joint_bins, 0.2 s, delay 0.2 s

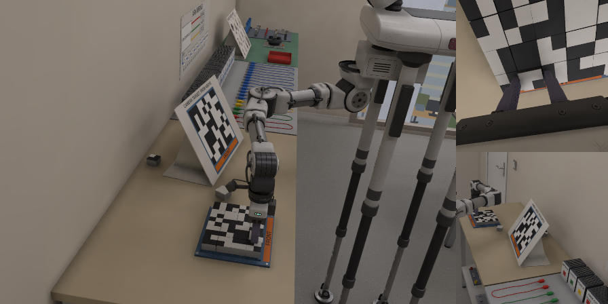R joints -24 90 -95 78 91 -85 102, 516 536 52, 0 -1 -100, 0 -100 1, 43. Torso joints 679. Base. Camera 515 1516 818, 9 -88 -47, -99 -14 7

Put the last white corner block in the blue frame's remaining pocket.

128 131 131 129 130 124 128 127 128 128 128 128
